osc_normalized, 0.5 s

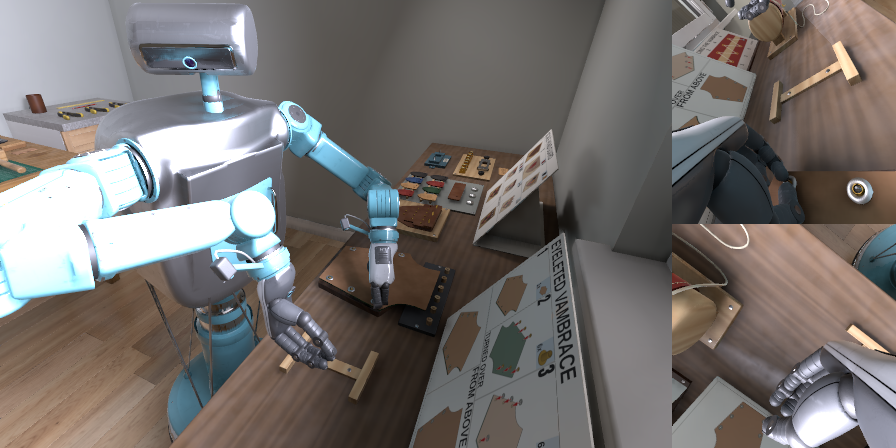R 527 -214 162, 94 0 -34, -34 0 -94, 12, tips 15 34 124, 21 60 125, 4 61 125. L 473 65 22, 0 0 -100, -56 83 0, 0, tips 18 -36 106, 19 -56 107, 6 -44 67. Base. Camera 731 -503 569, -47 73 -49, 84 55 1

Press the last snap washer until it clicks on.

[0.000, 0.000, 0.000, 0.000, 0.000, 0.000, 0.76, 0.000, 0.000, 0.000, 0.000, 0.000, 0.000, 0.000, 0.000, 0.000, -0.003, 0.019, 0.274, 0.000, 0.000, 0.000, 0.13, -0.016, 0.160, 0.048, -0.015, -0.146, 0.047, 0.000, 0.001, 0.037, 0.000, 0.000, 0.000]
